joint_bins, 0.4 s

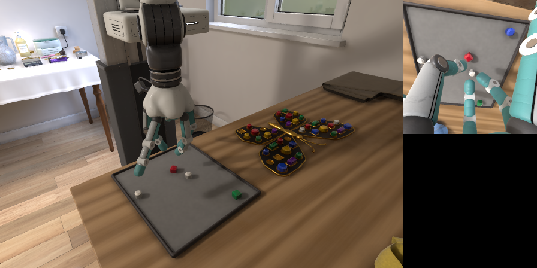R joints 21 42 110 0 29 -67, 521 -174 80, 0 0 -100, 69 73 0, 24, tips 0 -20 146, 111 -36 131, 12 16 146, -12 16 147, -113 -37 129. Torso joints 744. Camera 931 -385 385, -70 50 -52, 59 81 -2

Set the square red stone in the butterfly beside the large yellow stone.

129 150 120 132 114 127 38 128 128 128 128 128 128 128 128 128 128 128 128 128 128 128 128
